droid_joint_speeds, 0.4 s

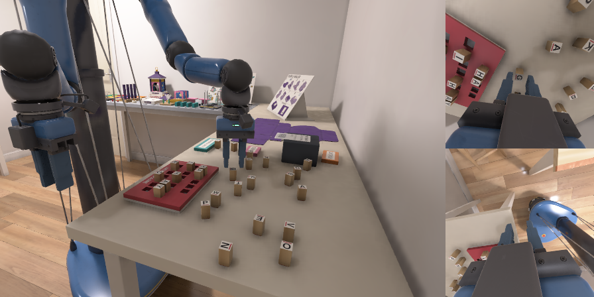R joints 40 -7 121 0 -114 48, 309 -409 82, 0 0 -100, -100 -3 0, 30. L joints -34 42 45 0 -87 148, 565 -111 53, 0 0 -100, 91 41 0, 30. Torso joints 711. Base. Camera 752 -659 289, -35 88 -32, 93 38 2

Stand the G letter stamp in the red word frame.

[0.00, 0.00, 0.00, 0.00, 0.00, 0.00, 0.68, 0.00, 0.01, -0.05, 0.00, 0.04, 0.01, 0.68, 0.000, 0.000, 0.000, 0.000]
